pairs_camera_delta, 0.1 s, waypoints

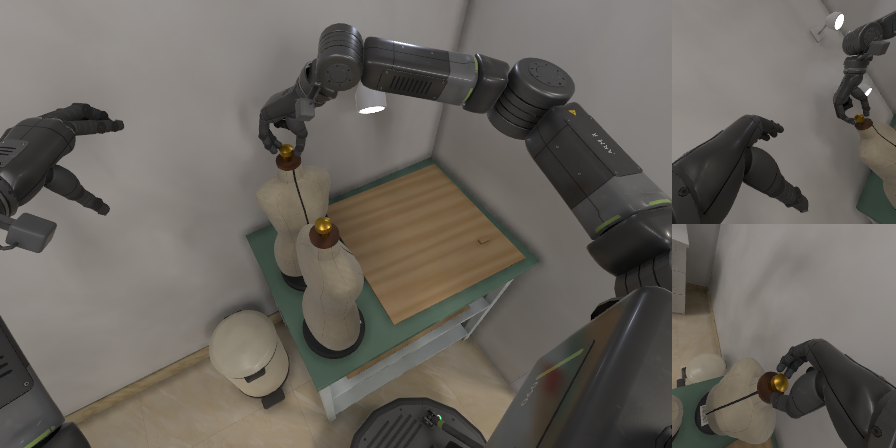R -99 -151 692, -1 58 81, -95 -26 18, 29, tips 15 24 125, 24 70 125, 6 67 125, -10 40 66, -21 39 60. L -315 -80 480, 12 4 99, -11 99 -3, 96, tips 15 12 123, 21 -106 124, 4 -106 125, -13 -107 122, -28 -104 102. Base. Camera 1640, -3 -60 -80

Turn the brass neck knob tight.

R: position x=-1 y=+2 z=-1 rotation rx=+0.0 ry=+0.5 rz=+0.2 grip=-1 index index_x=+0 index_y=+1 index_z=+0 middle middle_x=+0 middle_y=-5 middle_z=+0 ring ring_x=+0 ring_y=+0 ring_z=+0 little little_x=+0 little_y=+0 little_z=+0 | L: position x=+0 y=+0 z=+0 rotation rx=+0.0 ry=+0.3 rz=-0.3 index index_x=+0 index_y=+0 index_z=+0 middle middle_x=+0 middle_y=+0 middle_z=+0 | base forward=+0 left=+0 turn_left=+0.0
